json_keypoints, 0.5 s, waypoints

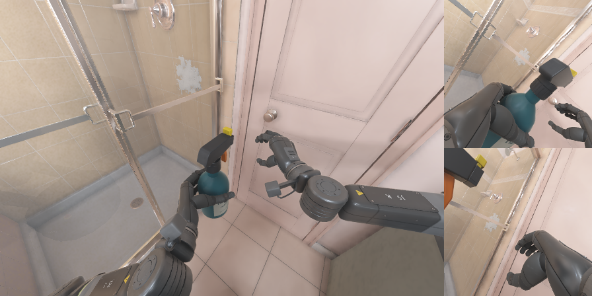R 523 -201 180, 74 22 -63, 66 -9 74, 50, tips 15 14 125, 21 79 125, 4 79 125, -12 80 122, -27 81 109. L 425 -46 165, 54 -82 -19, -84 -54 -4, 76, tips 15 6 124, 21 -84 125, 4 -85 126, -13 -88 122, -28 -87 109. Base. Head -9 29. Camera 170 -15 487, 77 -13 -62, -15 -99 3
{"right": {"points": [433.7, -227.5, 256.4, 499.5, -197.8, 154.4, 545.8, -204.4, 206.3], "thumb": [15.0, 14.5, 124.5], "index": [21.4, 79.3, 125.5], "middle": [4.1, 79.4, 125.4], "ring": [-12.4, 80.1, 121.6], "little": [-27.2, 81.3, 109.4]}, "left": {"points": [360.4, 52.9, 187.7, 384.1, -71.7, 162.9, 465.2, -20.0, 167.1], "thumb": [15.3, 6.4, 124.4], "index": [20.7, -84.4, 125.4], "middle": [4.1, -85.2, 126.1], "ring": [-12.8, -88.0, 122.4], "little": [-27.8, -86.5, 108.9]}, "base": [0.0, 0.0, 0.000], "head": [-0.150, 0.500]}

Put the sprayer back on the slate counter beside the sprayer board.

{"right": {"points": [433.8, -227.5, 256.5, 499.2, -197.7, 154.1, 546.2, -204.4, 206.6], "thumb": [14.4, 13.6, 124.7], "middle": [4.5, 79.1, 125.4], "ring": [-12.4, 80.0, 121.6], "little": [-27.2, 81.5, 109.4]}, "left": {"points": [358.3, 53.1, 189.7, 388.5, -67.5, 165.1, 456.9, -23.7, 168.8], "thumb": [14.4, -31.6, 126.4], "index": [20.2, -60.6, 121.3], "middle": [5.8, -71.4, 123.2], "ring": [-11.7, -83.2, 121.9], "little": [-24.4, -79.7, 109.9]}, "base": [-84.7, 22.5, -0.056], "head": [-0.163, 0.500]}
